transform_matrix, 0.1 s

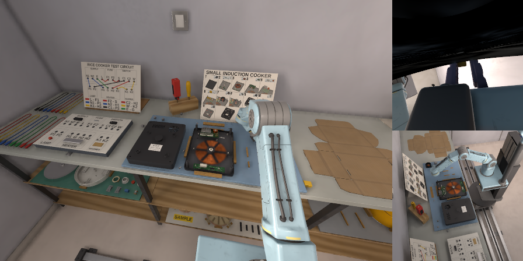R 583 -79 27, -46 -67 -58, 83 -56 0, 20. Base. Camera 23 198 597, 74 12 -67, 16 -99 0
matrix: 0.331 0.826 -0.456 0.583 0.479 -0.563 -0.673 -0.079 -0.813 0.004 -0.582 0.027; gripper: 0.020
base: 0.000 0.000 0.000

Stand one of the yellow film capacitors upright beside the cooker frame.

matrix: 0.331 0.826 -0.456 0.581 0.480 -0.564 -0.672 -0.077 -0.812 0.003 -0.583 0.037
